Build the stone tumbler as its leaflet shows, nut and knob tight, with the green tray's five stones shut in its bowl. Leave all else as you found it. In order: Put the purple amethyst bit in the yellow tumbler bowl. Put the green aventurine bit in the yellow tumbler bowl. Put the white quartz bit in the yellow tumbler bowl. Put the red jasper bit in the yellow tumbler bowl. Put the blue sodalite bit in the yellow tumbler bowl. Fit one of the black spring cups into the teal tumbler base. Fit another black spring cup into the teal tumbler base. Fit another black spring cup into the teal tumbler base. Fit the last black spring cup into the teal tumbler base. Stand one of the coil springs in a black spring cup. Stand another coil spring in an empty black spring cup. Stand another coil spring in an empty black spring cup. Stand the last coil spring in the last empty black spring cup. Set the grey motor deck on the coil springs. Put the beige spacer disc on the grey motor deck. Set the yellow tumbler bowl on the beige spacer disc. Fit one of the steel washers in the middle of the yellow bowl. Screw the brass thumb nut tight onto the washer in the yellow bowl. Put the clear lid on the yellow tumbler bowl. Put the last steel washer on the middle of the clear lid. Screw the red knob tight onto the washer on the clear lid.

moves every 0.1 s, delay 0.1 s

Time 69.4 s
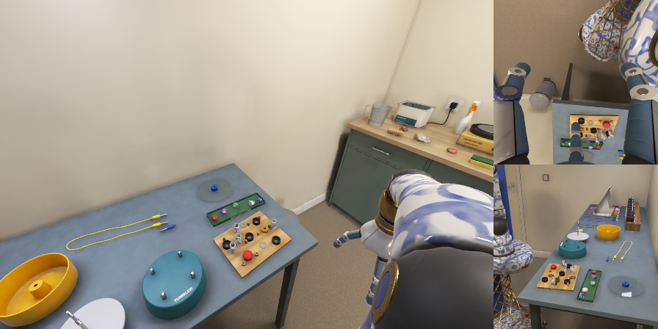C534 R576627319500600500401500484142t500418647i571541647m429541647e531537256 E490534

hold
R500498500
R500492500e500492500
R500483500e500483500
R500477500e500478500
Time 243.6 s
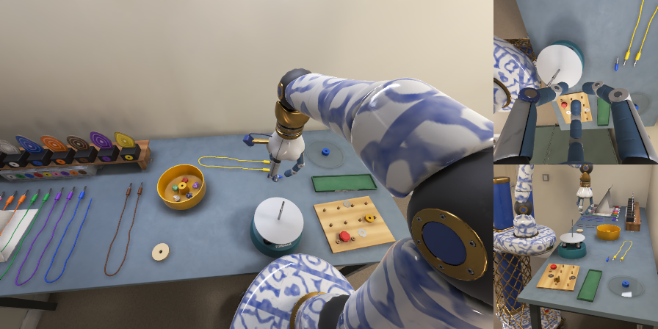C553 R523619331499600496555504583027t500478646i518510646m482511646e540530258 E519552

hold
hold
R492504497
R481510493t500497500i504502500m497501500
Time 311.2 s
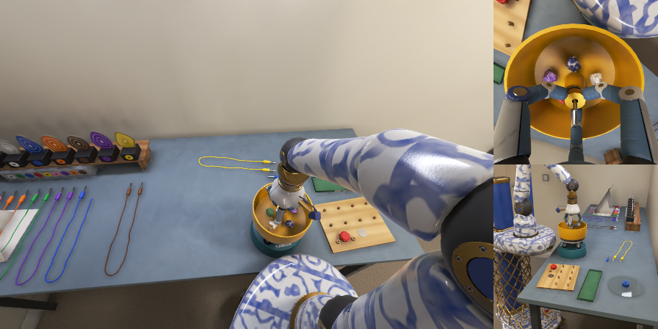C553 R526644315500600500400500507025t500479632i517510632m483511632e543529253 E519552

R501500500499558500500
R501500499499557500500
R502501499499558500500
R502500499500558500500
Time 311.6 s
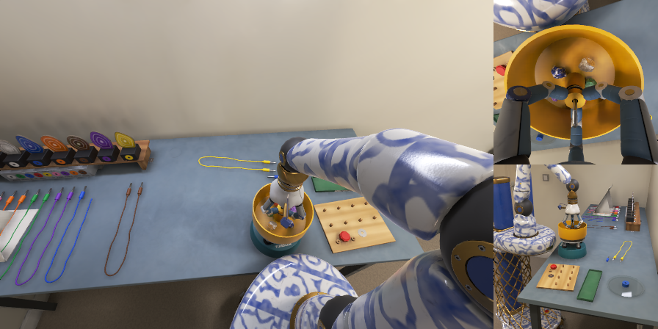C553 R526644315500600500439500579025t500479632i517510632m483511632e543529253 E519552

R501500499500558500500
R501501499500559500500
R501500499500558500500
R501500498500557500500i490497495m508492494
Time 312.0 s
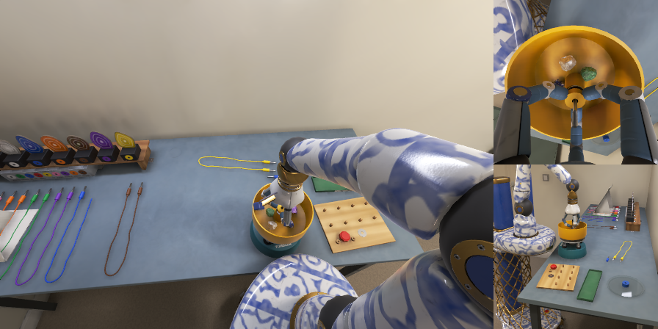C553 R526644315500600500518500598025t500479632i517509632m483511632e543529253 E519552

R501501498500558500500
R501501498500559500500
R500500498500559500500
R500500498500558500500
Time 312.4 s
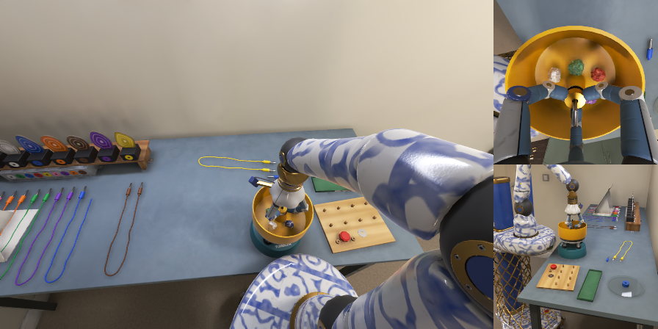C553 R526644315500600500585500553025t500479632i517510632m483511632e543529253 E519552

R500500499500558500500
R500500499500558500500
R500500499500558500500
R500501499500557500500
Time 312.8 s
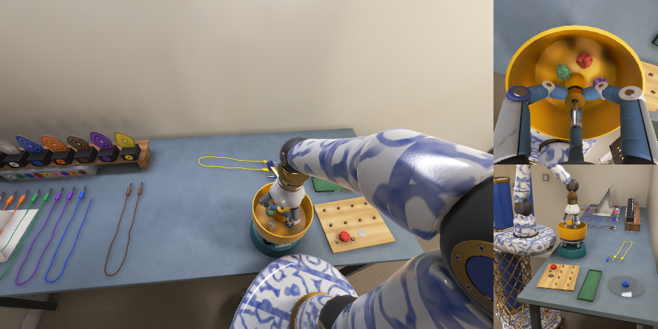C553 R526644315500600500596500471025t500479632i517510632m483511632e542529253 E519552

R499501499500557500500
R499500499499553500500t500504498i493498497m506495496
R500500500499534500500t500501499i498499499m502498499
R500500500500513500500t500499500i501500500m499500500
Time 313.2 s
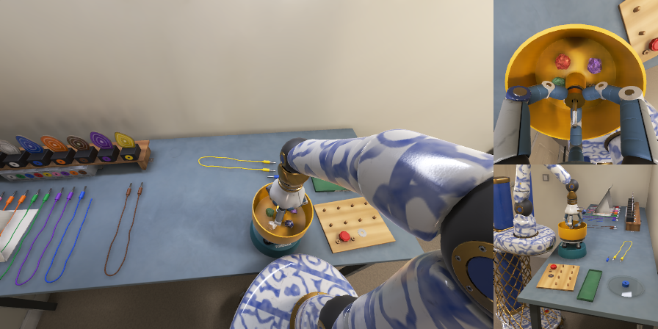C553 R526644315500600500548500412025t500478632i517510632m483511632e542529253 E519552

Ri501501500m499500500
Rt500498500i501501500m499501500
Rt500498500i502502500m498501500
Rt500495500i504502500m496502500
Rt500497500
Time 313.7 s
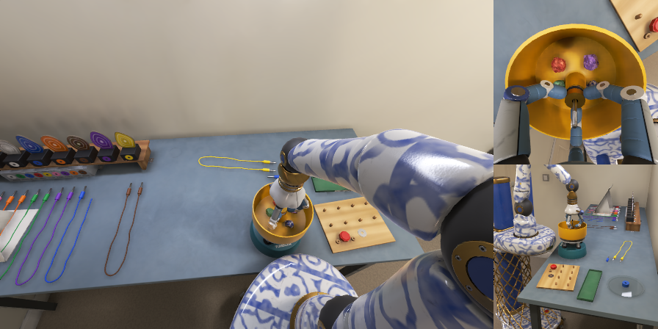C553 R526644315500600500544500410030t500476632i519511632m481512632e543529253 E519552

R500500500i503502500
Ri502501500
Rt500500501m499500500
hold
hold
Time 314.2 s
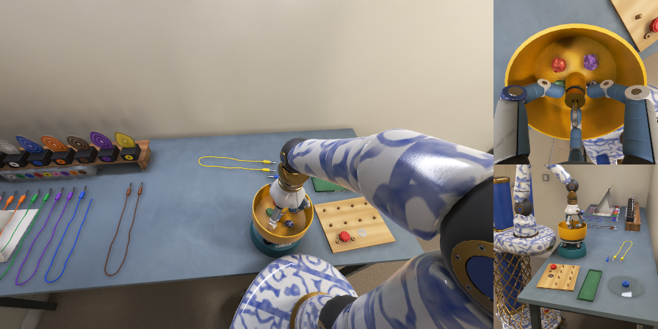C553 R526644315500600500544500410037t500473633i523513632m477514632e543529253 E519552

R500500500500476500500
R500500500500453500500
R500500500500444500500
R500500500500443500500
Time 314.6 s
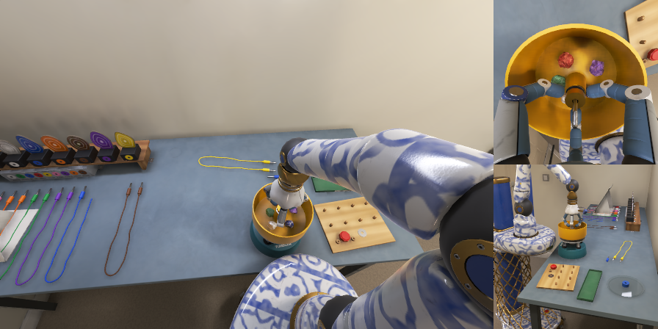C553 R526644315500600500584500445037t500473633i523513632m477514632e543529254 E519552

R500500500500443500500
R500500500500443500500
R500500500500443501500
R500499500500443501500
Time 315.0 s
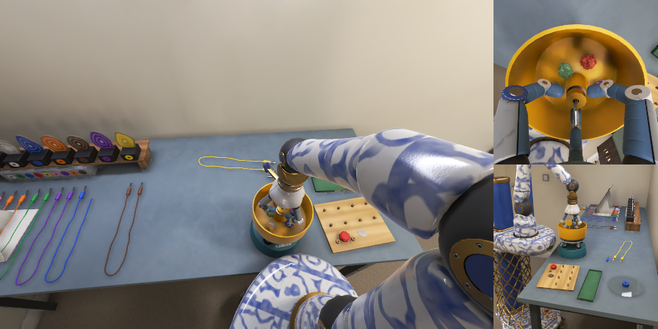C553 R526644315500600500597500525037t500473633i523513632m477514632e543529254 E519552

R500499500500442500500
R500500500500443500500
R500500500500443500500
R501500500500443500500
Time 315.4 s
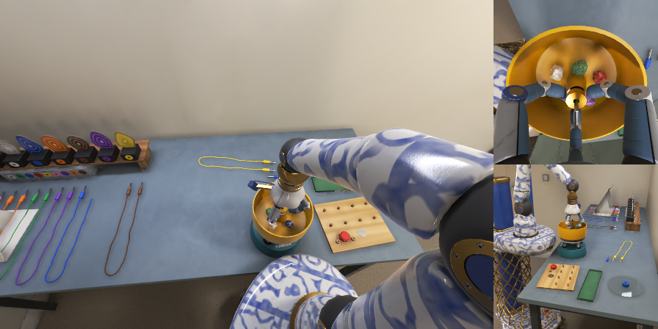C553 R526644315500600500546500589037t500473633i523513632m477514632e543529254 E519552

R500500500500443500500
R500500500500444501500
R500500500500443501500
R500500500500443500500
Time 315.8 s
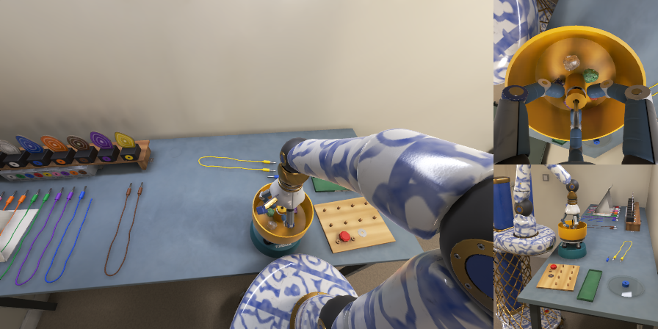C553 R526644315499600500465500594037t500473633i523513632m477514632e543529253 E519552

R500500500500443500500
R500499500500443500500
R500499500500443500500
R500500500501443500500
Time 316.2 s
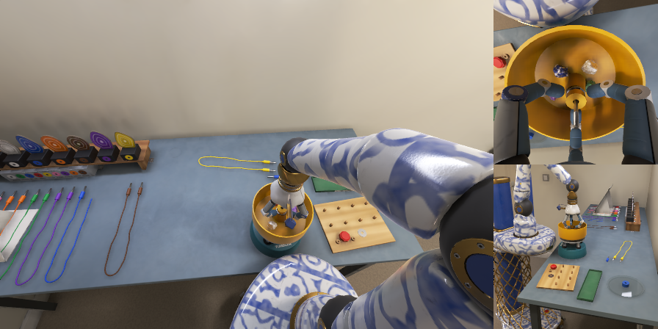C553 R526644315500600500407500536037t500473633i523513632m477514632e543529254 E519552

R500500500501443500500
R500500500500443500500
R500500500500443500500
R501500500500443500500
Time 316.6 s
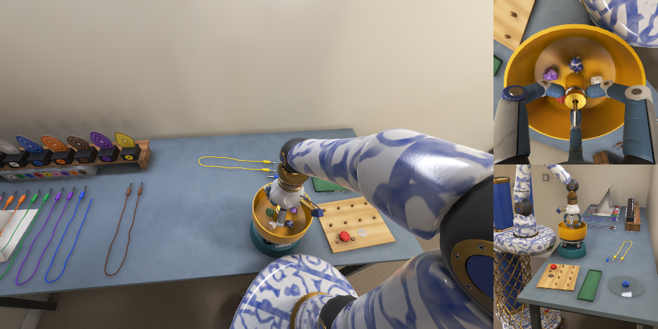C553 R526644315500600500411500455037t500473633i523513632m477514632e543529254 E519552

R501500499500442500500
R500499500500443500500
R500500500500443500500
R500500500500447500500
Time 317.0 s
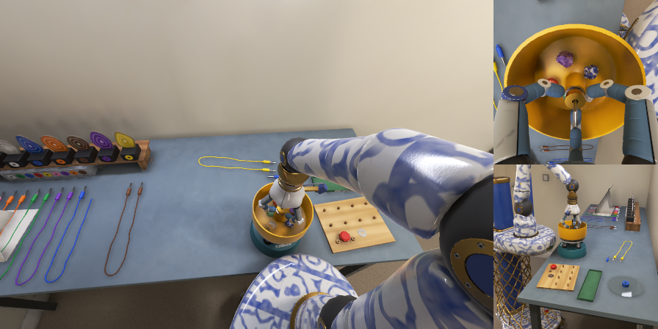C553 R526644315500600499473499404037t500473633i523513632m477514632e543529254 E519552

R500500500500466500500
R500499500501487500500
hold
hold
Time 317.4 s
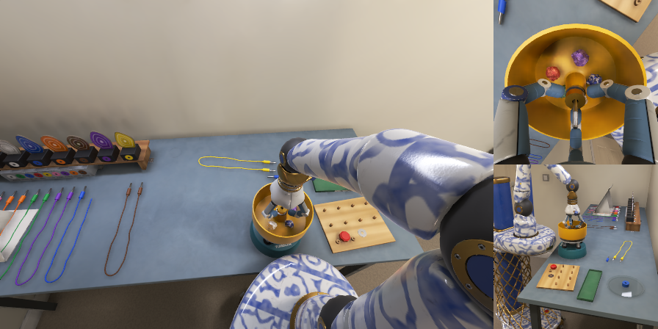C553 R526644315500600500504500400037t500473633i523513632m477514632e543529253 E519552

hold
hold
R500498500t500503500i498499500m502498500
Rt500506500i496498500m504497500
hold
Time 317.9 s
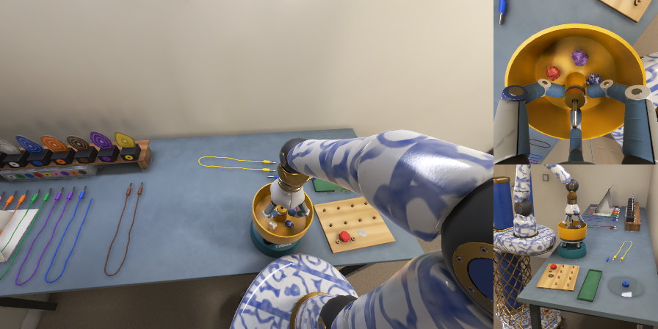C553 R526643315500600500504500400035t500474633i522513632m478513632e543529253 E519552

Rt500504500i496498500m504498500
Rt500498500i496498500m504498500
Ri496498500m501500500
Rt500500499i499499499m502499499
Rt500504498i496497497m505497497
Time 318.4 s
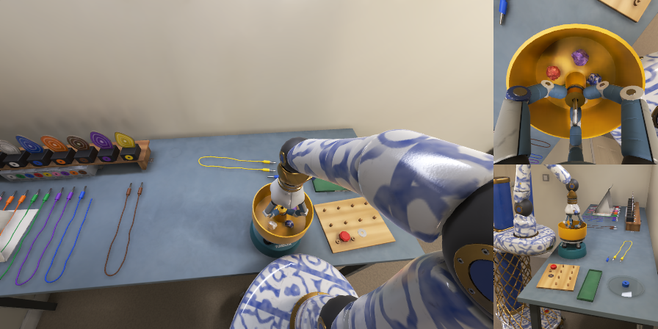C553 R526643315500600500504500400027t500477632i518510632m481511633e543529253 E519552

Rt500506497i494497496m507496496
Rt500504498i495497497m506497497
Rt500504498i494497496m506497496
R500500501
R500501501500504500500i495497497
R500501500500523500500
R500501500499544500500i494497496m506495496
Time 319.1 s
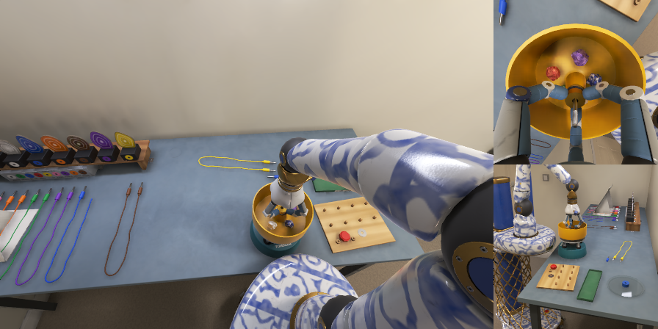C553 R526644315500600500498500400026t500479632i518510632m483511632e543529253 E519552

R500500500499555500500t500504498i492497496m507495496
R501500500500557500500t500505498m507494496
R501501500500557500500
R501500501500557500500i492496496
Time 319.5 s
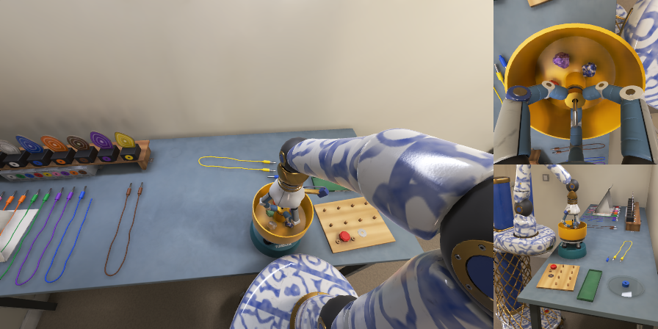C553 R526644315500600500427500431025t500479632i517510631m483511632e543529253 E519552

R501500501500557500500m508494495
R501501500500557500500
R501501500500557500500
R501500500499557500500
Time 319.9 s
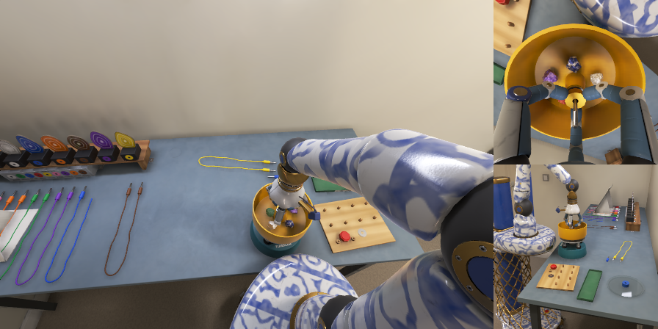C553 R526644315500600500400500508025t500479632i517510632m483511632e543529253 E519552

R501500500499557500500
R501501500500557500500
R501501500500557500500
R501500500500557500500
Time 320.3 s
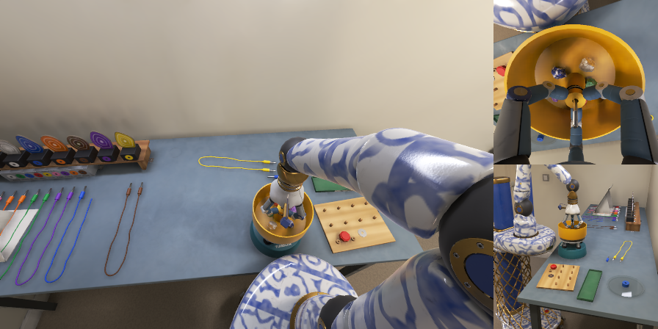C553 R526644315500600500439500579025t500479632i517510632m483511632e543529254 E519552

R501500499500558500500
R501501499500558500500
R501501499500557500500
R501500499500557500500
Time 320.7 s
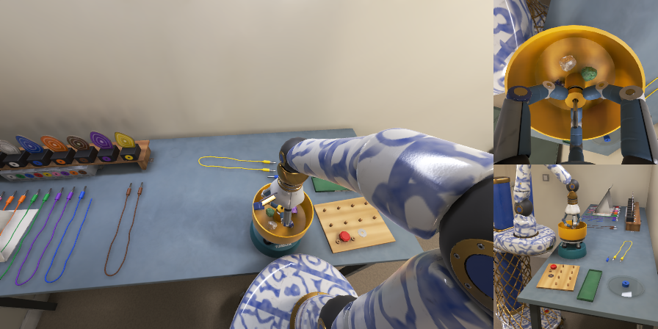C553 R526644315500600500518500598025t500479632i518510632m483511632e543529254 E519552

R501500499500558500500t500505497i491497495m507494496
R500501499500557500500
R500501499500557500500
R500500499500557500500
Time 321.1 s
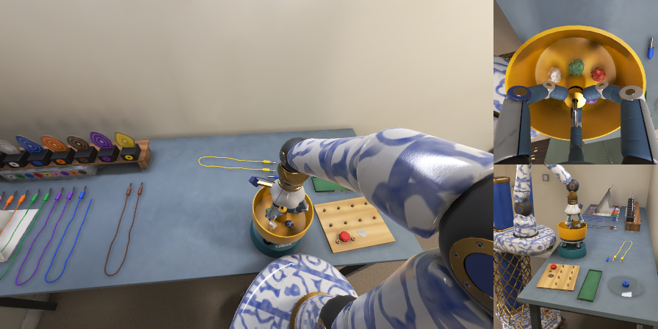C553 R526644315500600500585500552025t500479631i517510631m483511632e543529254 E519552

R500500499500557500500
R500501499500557500500
R500501499500557500500
R500500500500558500500
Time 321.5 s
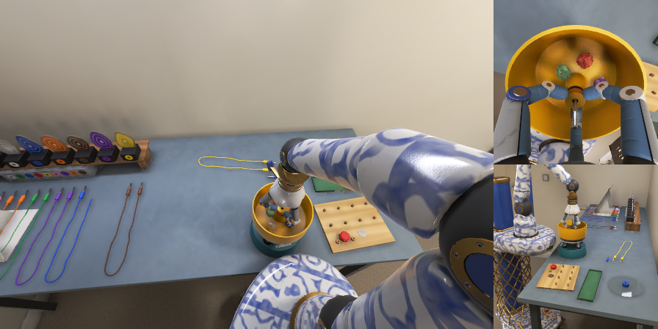C553 R526644315500600500596500472025t500479631i517510631m483511632e543529254 E519552

R500500500500558500500
R500500500500554500500t500504498i493498497m505495497
R500500500500534500500t500501499i498499499m502498499
R500500500500513500500t500499500i501500500m500501500
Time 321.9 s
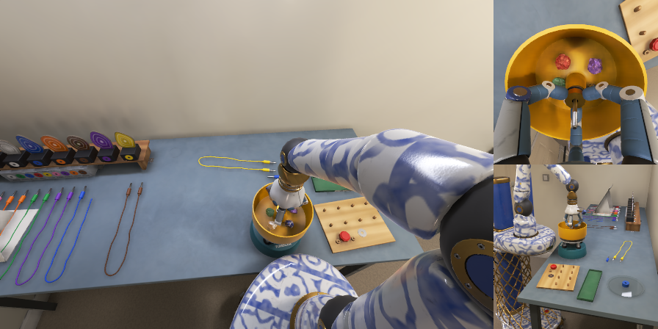C553 R526644315499600500548500412025t500479632i517510631m483511632e543529253 E519552

Rt500499500i501500500m499501500
Rt500498500i501501500m499501500
Rt500498500i502502500m498501500
Rt500496500i503502500m497501500
Rt500497500m497501500
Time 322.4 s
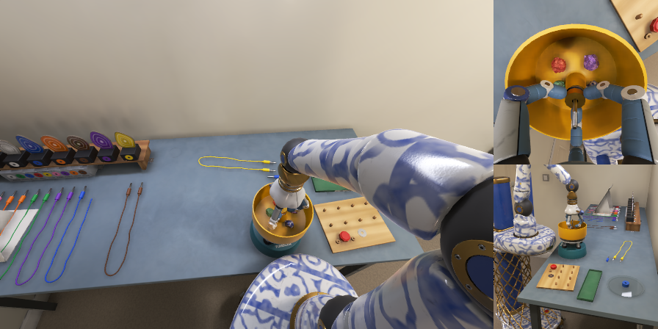C553 R526644315499600500544500410030t500476632i519511632m481513632e543529253 E519552

Ri503502500m497501500
R500500500
Rt500500501i502501501
Rt500500501
R500500500
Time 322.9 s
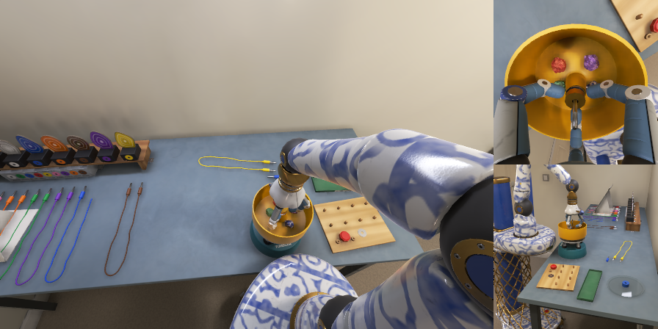C553 R526644315499600500544500410037t500473633i523513633m478514632e543529254 E519552

Rm499500500
hold
R500500500500496500500
R500500500500477500500
R500500500500456500500
R500500500500445500500
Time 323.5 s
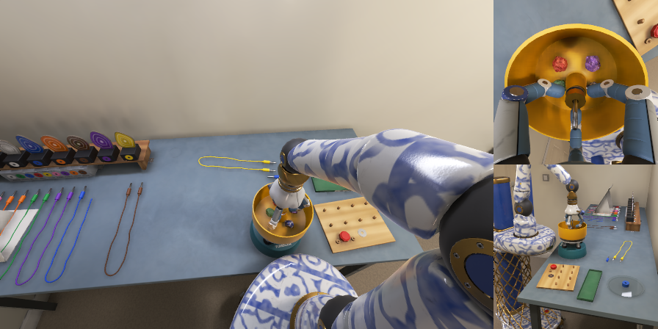C553 R526644315499600500563500422038t500473633i523513633m477514632e543529254 E519552

R500499500500443500500
R500499500500442500500
R500500500500443500500
R500500500500443500500
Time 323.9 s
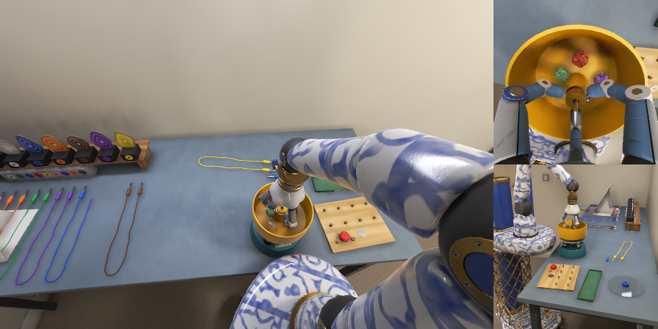C553 R526644315500600500600500495038t500473633i523513633m477514632e543529254 E519552

R501500500500444500500
R501500500500444501500
R500500500500443501500
R500500500500442500500
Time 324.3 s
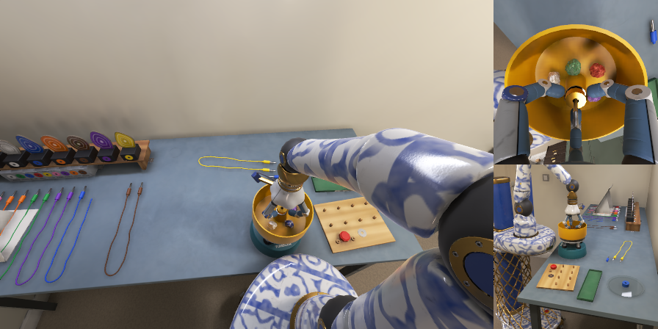C553 R526644315499600500571501570038t500473633i523513633m477514632e543529254 E519552

R500500500500443500500
R500500500500443500500
R500499500500443500500
R500499500500442500500
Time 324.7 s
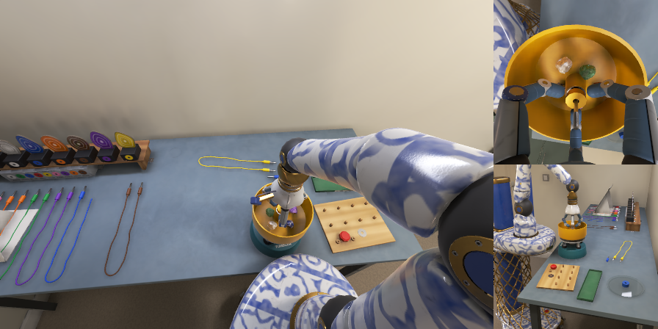C553 R526644315500600500495500600038t500473633i523513633m477514632e543529254 E519552

R500500500500444500500
R500500500500443500500
R500500500500443500500
R500500500500442500500
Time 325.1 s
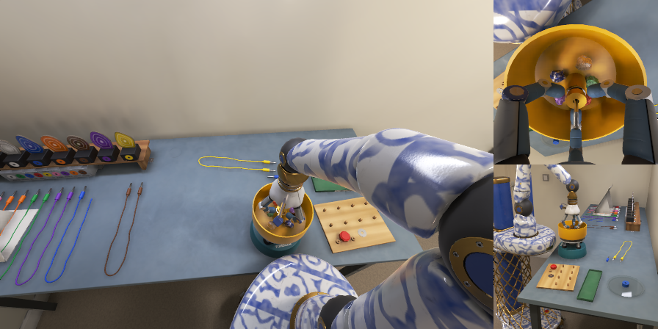C553 R526644315500600500422500563038t500473633i523513633m477514632e543529254 E519552

R500500500500443500500
R500500500500443500500
R500500500500444500500
R500500500500443500500
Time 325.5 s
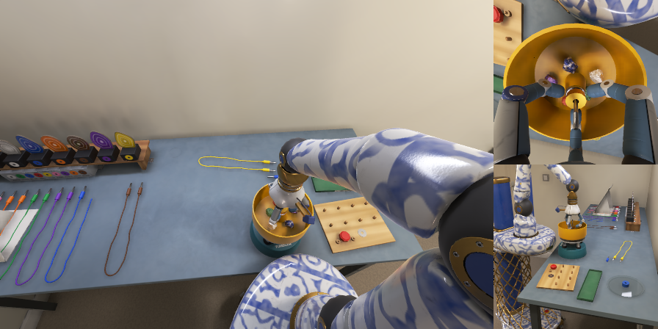C553 R526644315500600500401500485038t500473633i523513633m477514632e543529254 E519552

R500499500500443500500
R501499500500442500500
R501500500500443500500
R500500500500443500500
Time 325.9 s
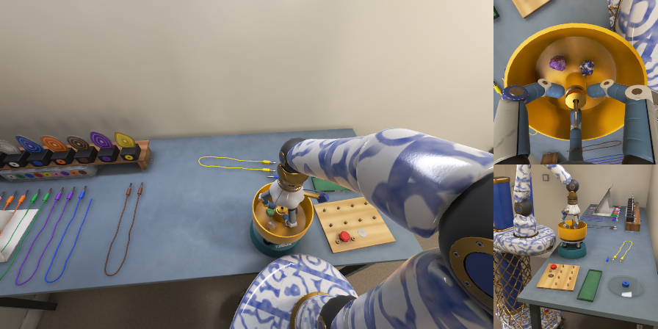C553 R526644315500600500445500416038t500473633i523513633m477514632e543529254 E519552

R500500500500447500500
R500500499500467501500
R500500499500487501500
hold
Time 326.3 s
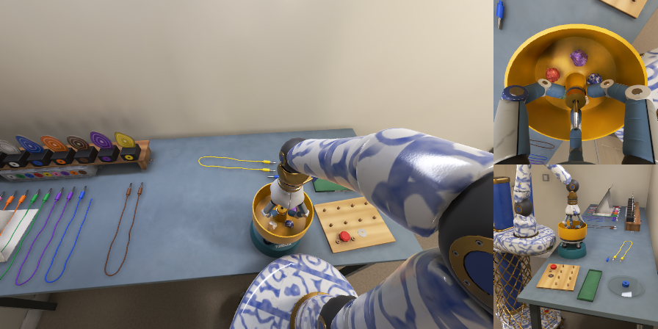C553 R526644315499600500503500400038t500473633i523513633m477514632e543529254 E519552

hold
R500499501
R501498501t500503500i497499500m502499500
R501498500t500505500i496498500m504497500
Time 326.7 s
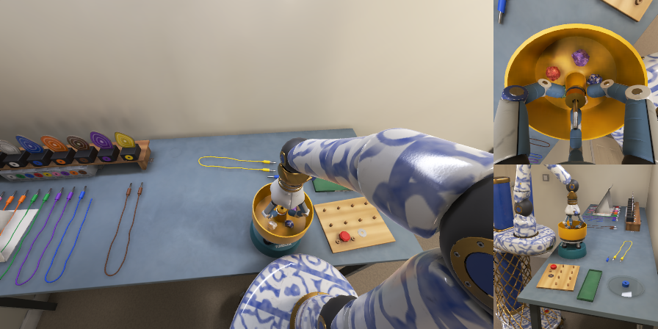C553 R526644315499600500504500400037t500474633i523513633m477514632e543529254 E519552

Ri495498500
Rt500504500i496497500m504497500
Rt500503500i496497500m504498500
Rt500498500i496497500m500501500
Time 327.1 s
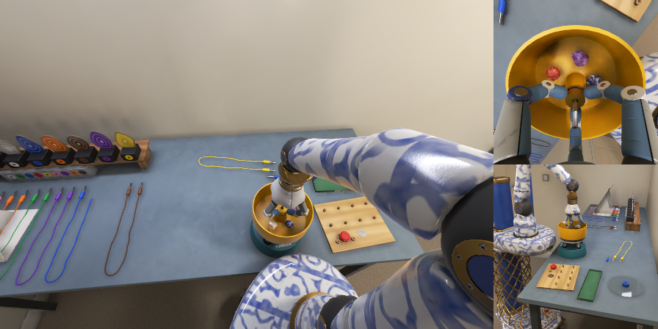C553 R527644315499600500504500400027t500478633i518510633m481511633e543529253 E519552

Rt500499500i499500500m501500500
Rt500507495i490495493m510494493
Rt500514492i483490486m518489487
Rt500512493i484491488m517490488
Rt500513493i482490487m518489487
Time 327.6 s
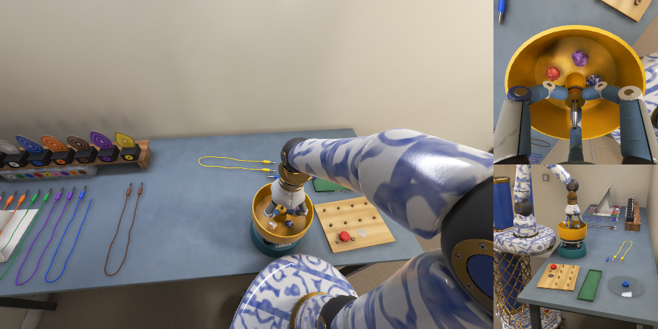C553 R527644315499600500504500400024t500479632i516509632m482511632e543529254 E519552

R500501500
R500502500500504500500
R500502500500522499500t500513492i481490486m519488486
R500502500500542499500t500515490i479488483m522487483
R500502500500552500500t500517489i477487481m524486481
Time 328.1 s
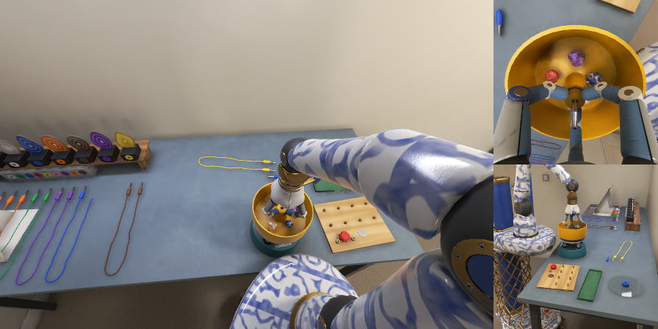C553 R527644315500600500474500403024t500480632i516509632m482511632e543529254 E519552

R500502500500555500500t500518488i476487479m525485479
R500502501499554500500
R500502501499554500500
R500502501500555500500
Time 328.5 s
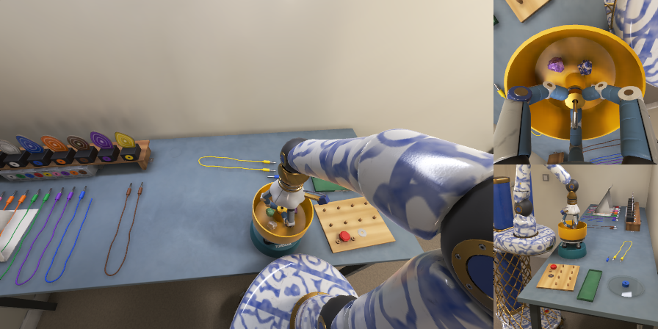C553 R526644315499600500413499450024t500480631i516510632m482511632e543529254 E519552

R500502501500555500500
R501502501499555500500
R501502501499555500500
R501502501499555500500
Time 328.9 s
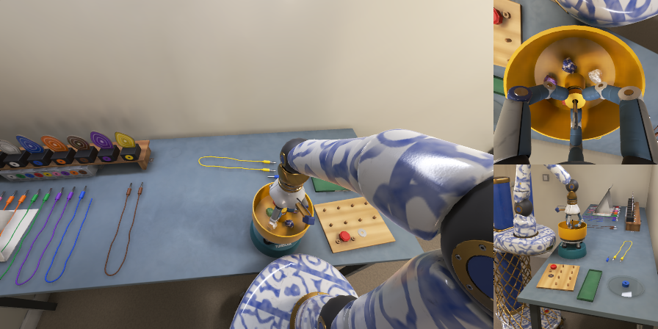C553 R526644315500600500404500527024t500480632i516510632m482511632e543529254 E519552

R501502501500555500500
R501502501499554500500
R502502501499555500500
R502502501499555500500
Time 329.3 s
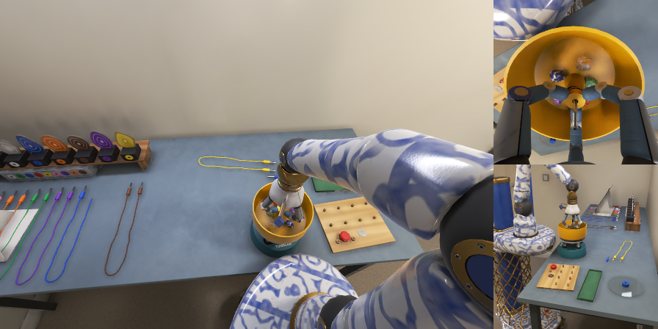C553 R526644315500600500451500587024t500480632i517509632m482511632e543529254 E519552

R502502500500555500500
R502502500500554500500
R502502500500555500500
R502502500499555500500
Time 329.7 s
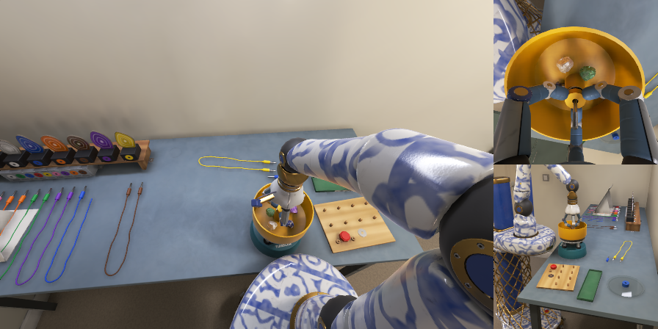C553 R526644315500600500528500596024t500480632i517509632m483512632e543529254 E519552

R502502499499551500500
R501502499500532500500
R501502499500513500500i473490479m521483480
hold
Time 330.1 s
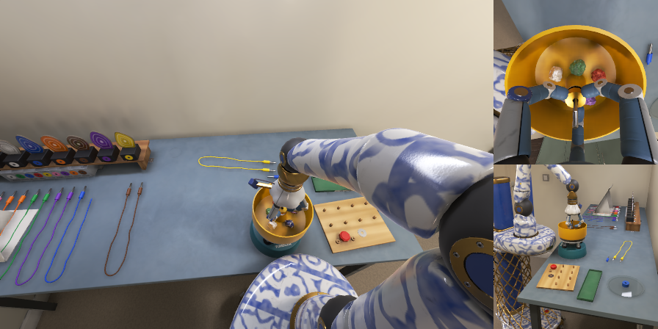C553 R526644315500600500569500572025t500480632i520506632m486514631e543529254 E519552

Ri472493479
R501502500500504500500
R501502500500520500500i471493478m519481480
R500502500500538500500
